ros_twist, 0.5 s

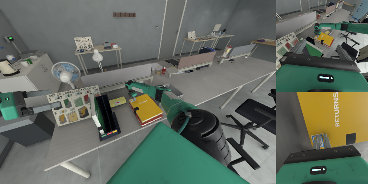R 636 -574 73, -15 -15 -98, -94 33 10, 13. L 577 -22 520, 4 -93 -36, -100 -5 2, 110. Base. Camera 115 -64 791, 52 -56 -64, -73 -68 0

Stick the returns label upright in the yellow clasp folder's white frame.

right_twist: {linear: {x: -0.034, y: -0.003, z: 0.012}, angular: {x: -0.08, y: -0.07, z: 0.00}}
right_gripper: {position: 0.013}
left_twist: {linear: {x: 0.000, y: 0.000, z: 0.000}, angular: {x: 0.00, y: 0.00, z: 0.00}}
left_gripper: {position: 0.110}
cmd_vel: {linear: {x: 0.000, y: 0.000}, angular: {z: 0.000}}
